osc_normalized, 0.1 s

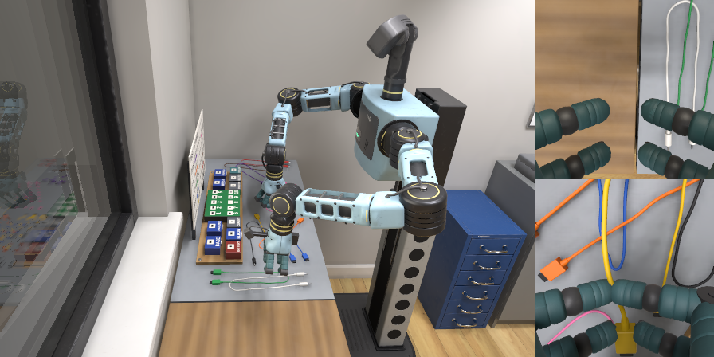R 407 -38 59, 0 0 -100, 94 35 0, 0, tips 19 -13 106, 19 -2 106, -19 13 108, -19 -12 109. L 439 379 138, 12 0 -99, 0 -100 0, 19, tips 19 18 109, 19 -18 109, -19 -18 109, -19 18 109. Base. Camera 524 1173 854, -7 -87 -48, -100 6 4

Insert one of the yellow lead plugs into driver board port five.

[-0.010, 0.074, 0.138, 0.008, -0.017, -0.001, 1.00, 0.000, 0.000, 0.000, 0.000, 0.000, 0.000, 0.000, 0.000, 0.000, 0.000, 0.000, 0.000, 0.000, 0.000, 0.000, 0.000, 0.000, 0.000, 0.65, 0.000, 0.000, 0.000, 0.000, 0.000, 0.000, 0.000, 0.000, 0.000, 0.000, 0.000, 0.000, 0.000, 0.000, 0.000]
